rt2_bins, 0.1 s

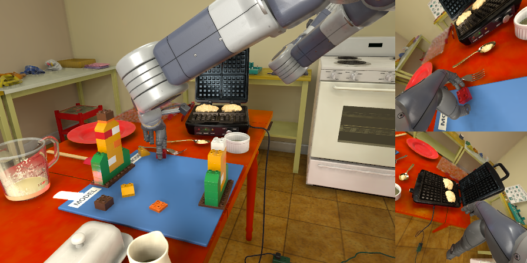R 398 -502 239, 0 0 -100, 100 -1 0, 96, tips 15 -12 123, 21 106 124, 4 106 125, -13 107 122, -28 104 102. L 621 2 25, 0 0 -100, -65 76 0, 45, tips 15 -17 124, 24 -76 125, 7 -76 125, -10 -40 66, -21 -39 60. Base. Camera -2 584 414, 58 -73 -35, -79 -62 -2

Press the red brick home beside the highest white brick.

0 128 128 128 128 128 128 0 128 128 128 128 128 128 128 128 128 128 128 128 128 128 128 128 128 128 128 128 128 137 128 128 128 128 128 128 128 128 128 128 128 128 128 128 128 128 128 128
